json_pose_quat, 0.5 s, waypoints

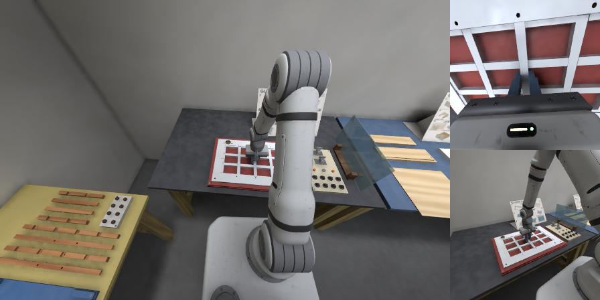R 492 -5 35, 0 -8 -100, 7 99 -8, 15. Base. Camera 0 152 738, 63 2 -78, 3 -100 0
{"arm": {"position": [0.492, -0.005, 0.035], "rotation": [0.000, 0.033, 0.999, -0.040], "gripper": 0.015}, "base": [0.000, 0.000, 0.000]}

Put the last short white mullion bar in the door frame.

{"arm": {"position": [0.492, -0.007, 0.027], "rotation": [-0.002, 0.033, 0.999, 0.000], "gripper": 0.000}}
